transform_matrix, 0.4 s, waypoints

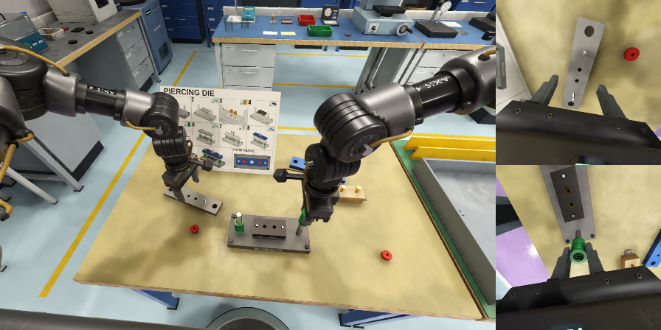R 395 -125 142, 0 0 -100, 100 0 0, 27. L 500 228 69, 0 0 -100, -95 32 0, 74. Base. Camera 128 6 630, 66 5 -75, 8 -100 0
right matrix: -0.002 1.000 0.000 0.395 1.000 0.002 0.000 -0.125 0.000 0.000 -1.000 0.142; gripper: 0.027
left matrix: -0.316 -0.949 0.002 0.500 -0.949 0.316 0.003 0.228 -0.004 -0.001 -1.000 0.069; gripper: 0.074
base: 0.000 0.000 0.000

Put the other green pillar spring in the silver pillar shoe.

right matrix: -0.002 1.000 0.002 0.395 1.000 0.002 -0.001 -0.124 -0.001 0.002 -1.000 0.092; gripper: 0.000
